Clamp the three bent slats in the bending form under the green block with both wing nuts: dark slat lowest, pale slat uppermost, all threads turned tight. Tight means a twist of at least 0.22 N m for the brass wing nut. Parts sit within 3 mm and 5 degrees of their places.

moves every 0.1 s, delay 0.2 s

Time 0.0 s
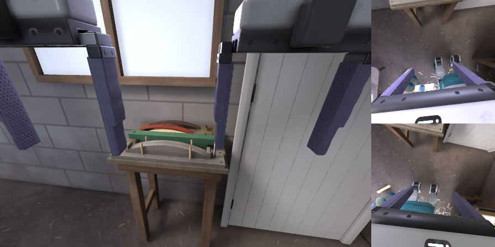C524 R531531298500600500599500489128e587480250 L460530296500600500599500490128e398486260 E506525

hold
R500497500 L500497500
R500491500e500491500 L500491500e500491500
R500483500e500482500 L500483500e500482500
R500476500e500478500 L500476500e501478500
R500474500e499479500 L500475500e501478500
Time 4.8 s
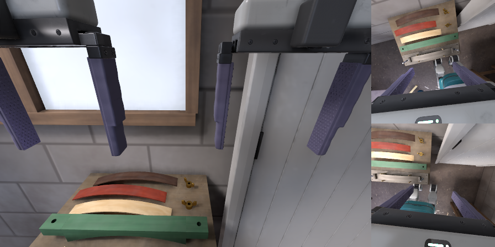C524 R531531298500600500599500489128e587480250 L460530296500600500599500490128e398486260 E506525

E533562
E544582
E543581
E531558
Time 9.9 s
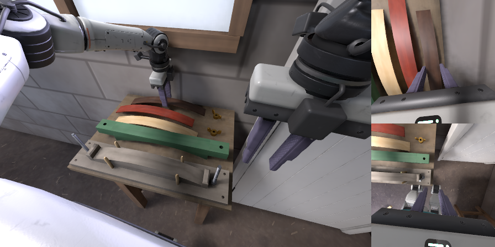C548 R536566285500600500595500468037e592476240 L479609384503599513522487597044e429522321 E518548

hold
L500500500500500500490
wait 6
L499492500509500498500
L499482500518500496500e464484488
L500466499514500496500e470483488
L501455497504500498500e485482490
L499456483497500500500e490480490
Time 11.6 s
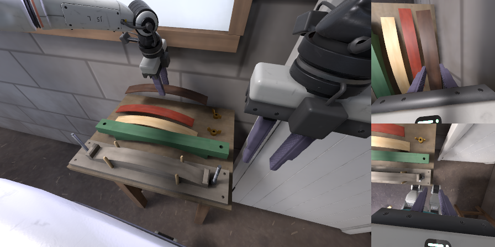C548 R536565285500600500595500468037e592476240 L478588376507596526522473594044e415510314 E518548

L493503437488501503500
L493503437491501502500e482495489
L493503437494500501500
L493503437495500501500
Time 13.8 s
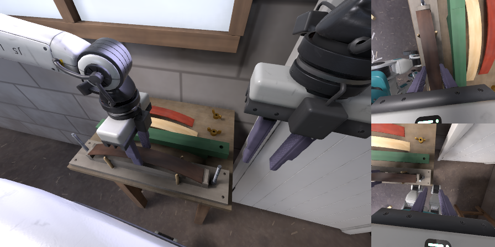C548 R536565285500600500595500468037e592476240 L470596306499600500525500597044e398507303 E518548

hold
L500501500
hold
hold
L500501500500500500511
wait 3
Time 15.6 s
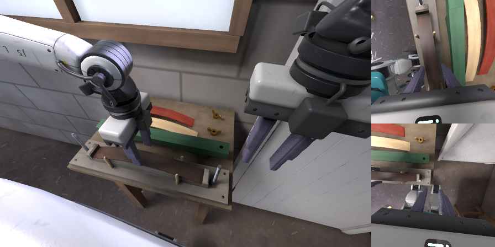C548 R536565285500600500595500468037e592476240 L469595309499600500525500597055e398508303 E518548

L496505559e511505510
L496505559e514504511
L496505559e517505513
L496505559e520506514
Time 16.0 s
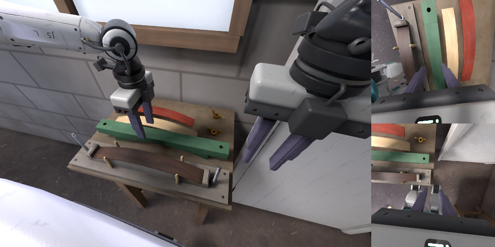C548 R536565285500600500595500468037e592476240 L468595332499600499524501597055e400510306 E518548

L497505556501500499500e521507514
L497505549e522508514
L498504536
L499502522
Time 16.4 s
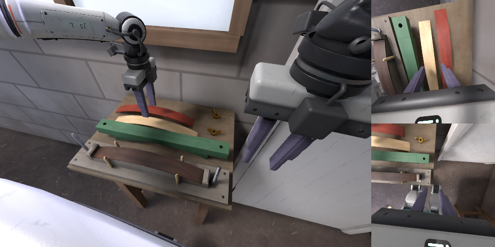C548 R536565285500600500595500468037e592476240 L466596357500600499524501597055e409513312 E518548

L500500511
hold
hold
hold
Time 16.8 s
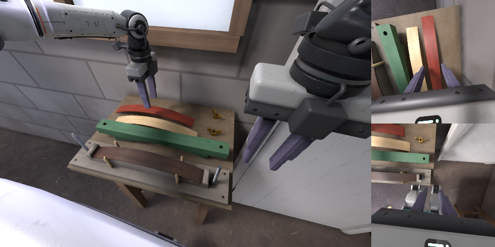C548 R536565285500600500595500468037e592476240 L465598368500600499524501597055e414515315 E518548

hold
L500508500
L500516500
L500522500
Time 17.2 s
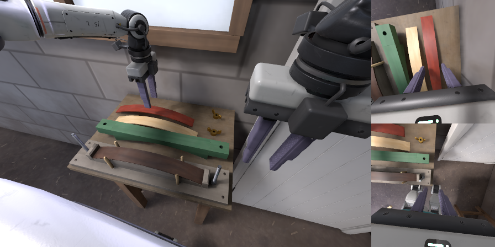C548 R536565285500600500595500468037e592476240 L466597368500600500525500597055e414515315 E518548

L500523500
L500518500
L500511500
L500505500
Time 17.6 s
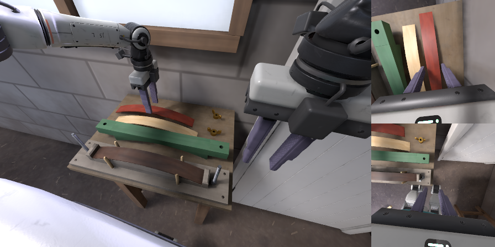C548 R536565285500600500595500468037e592476240 L466606368500600500524500597055e415519317 E518548

hold
hold
L500500500500501500481
hold
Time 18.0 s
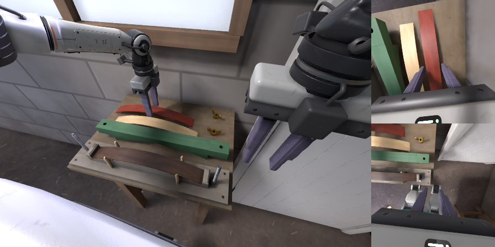C548 R536565285500600500595500468037e592476240 L465609368500600500524500597055e415520317 E518548

hold
hold
hold
hold
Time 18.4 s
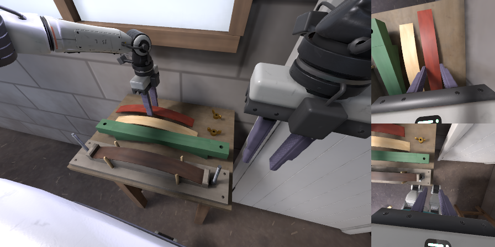C548 R536565285500600500595500468037e592476240 L465609368500600500525500597045e415520317 E518548

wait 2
L500492500
L500483500
L500468500
L500456497
L502456484e492477489
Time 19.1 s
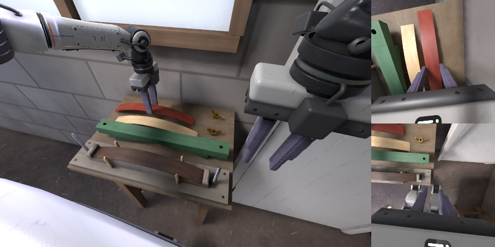C548 R536565285500600500595500468037e592476240 L465605368500600500525500597044e414519316 E518548

L503465468500499501500
L504482453
L506497443
L506504440
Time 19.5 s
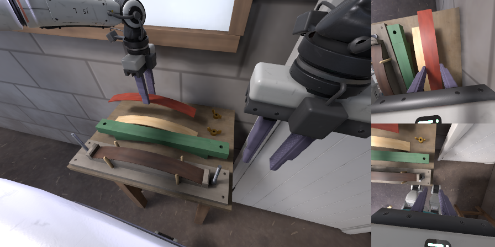C548 R536565285500600500595500468037e592476240 L466588361500600501525499597044e410510312 E518548

L506504439e482495487
L506504439498500499500e486495489
L506505439e490497491
L504506443e492498493
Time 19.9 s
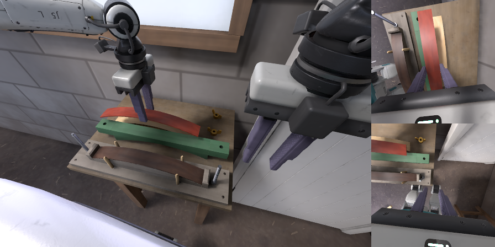C548 R536565285500600500595500468037e592476240 L469588336499600501525499597044e401507306 E518548

L501506449e494498494
L500505463
L499504477
L499502489
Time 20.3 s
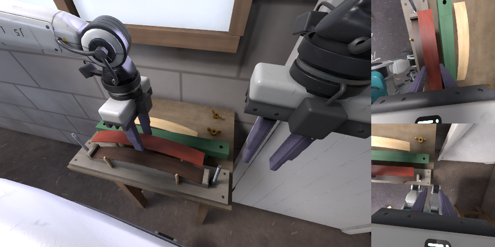C548 R536565285500600500595500468037e592476240 L470590311500600501525499597044e397506302 E518548

hold
hold
hold
hold
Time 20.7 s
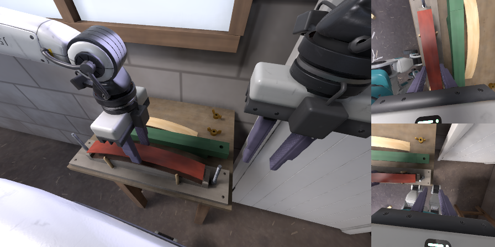C548 R536565285500600500595500468037e592476240 L470591305500600500524500597044e396506301 E518548

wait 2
L500504500
L500508500501500500500
L500513500
L500516500
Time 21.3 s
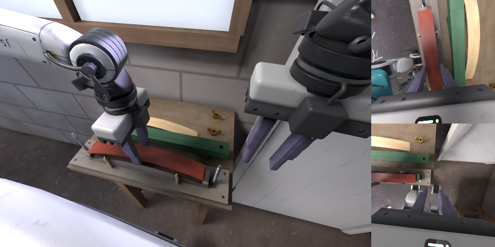C548 R536565285500600500595500468037e592476240 L470592305500600500525500597044e396506302 E518548

L500513501
L500508500
L501504500
hold
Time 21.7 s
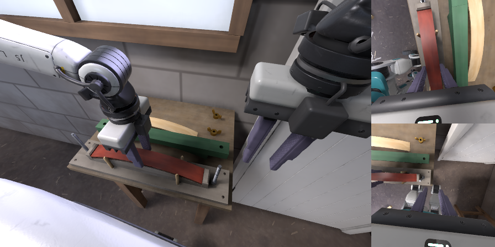C548 R536565285500600500595500468037e592476240 L470598305500600500525500597044e397508303 E518548

hold
hold
L500500500500500500511
hold
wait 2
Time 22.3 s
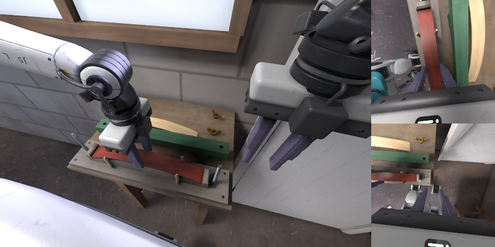C548 R536565285500600500595500468037e592476240 L470598305500600500525500597044e398509304 E518548

hold
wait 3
L499492502
L499485508
L499487527e499497498
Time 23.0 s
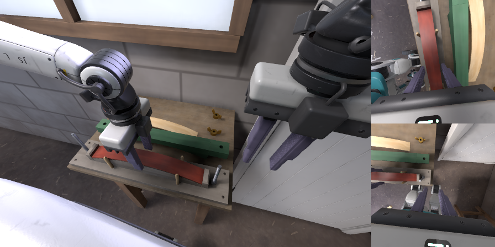C548 R536565285500600500595500468037e592476240 L470598305500600500525500597055e398509304 E518548

L498495546e503500503
L498503559e508504508
L498507564500501500500e513506512
L497507563
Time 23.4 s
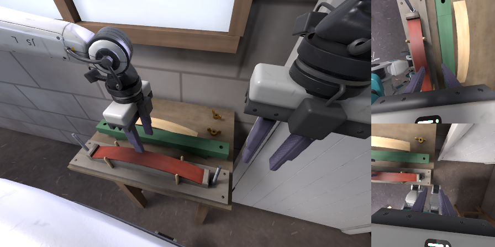C548 R536566285500600500595500468037e592476240 L469594320500600500524500597055e397508303 E518548

L497507557
L498506542
L500503527
L500501513
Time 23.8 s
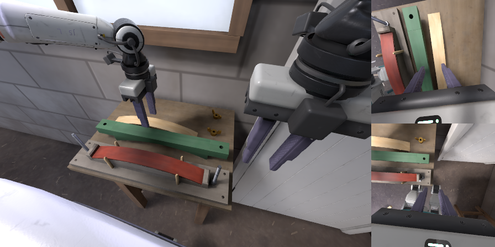C548 R536566285500600500595500468037e592476240 L468597345500600499525501597055e404512309 E518548

hold
hold
hold
hold
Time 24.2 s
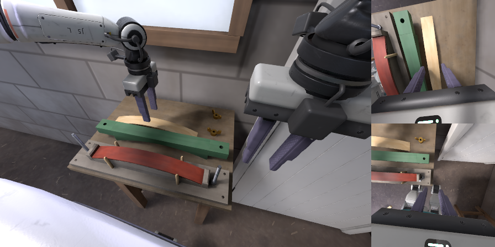C548 R536566285500600500595500468037e592476240 L468598350500600500525500597055e406513311 E518548

L500508500500501500500
L500516500
L500521500
L500521500500500501500
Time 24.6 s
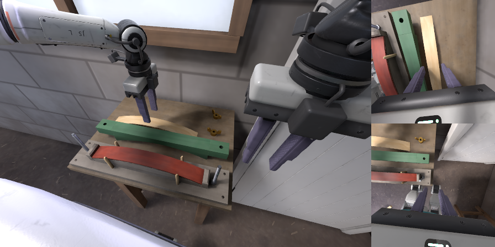C548 R536566285500600500595500468037e592476240 L468600350500600500526500597055e406513311 E518548

L500518500
L501512500e499510502
hold
L500501500
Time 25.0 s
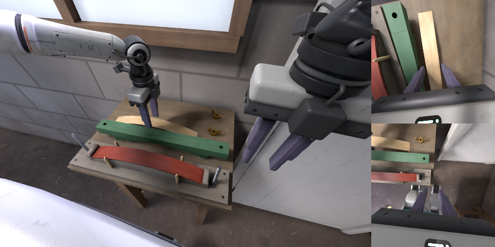C548 R536566285500600500595500468037e592476240 L468608350499600500526500597055e407517313 E518548

hold
L500500500500500500481
hold
hold
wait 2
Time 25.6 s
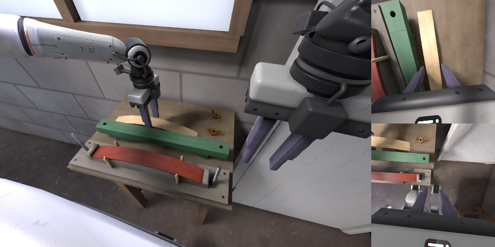C548 R536565285500600500595500468037e592476240 L468609350499600500526500597055e407518313 E518548

hold
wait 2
L500493500
L500484500
L500471500
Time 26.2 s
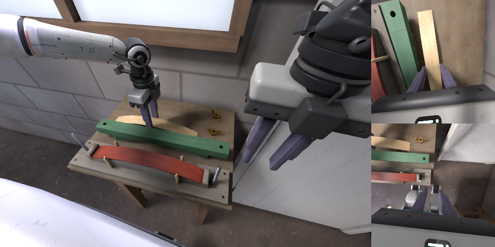C548 R536565285500600500595500468037e592476240 L468609350499600500526500597044e407518313 E518548

L500460498
L501457487
L503462474
L504479459500499500500e488488488
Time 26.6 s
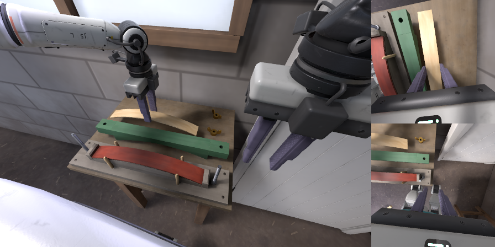C548 R536565285500600500595500468037e592476240 L468600350500600500526500597044e405514311 E518548

L505497448e488493489
L505505444499499500500e489496491
L504506444
L502506447
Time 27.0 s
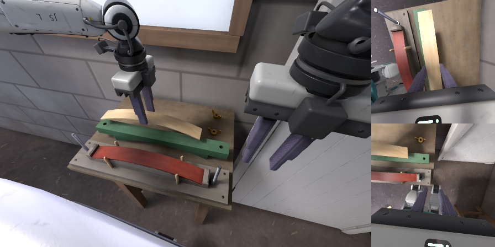C548 R536565285500600500595500468037e592476240 L470587333500600501525499597044e400509306 E518548

L499506453
L498505466
L498504480
L499502491
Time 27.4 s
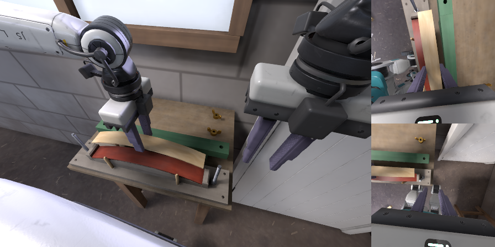C548 R536565285500600500595500468037e592476240 L470590311499600501525499597044e397509303 E518548

hold
hold
hold
hold
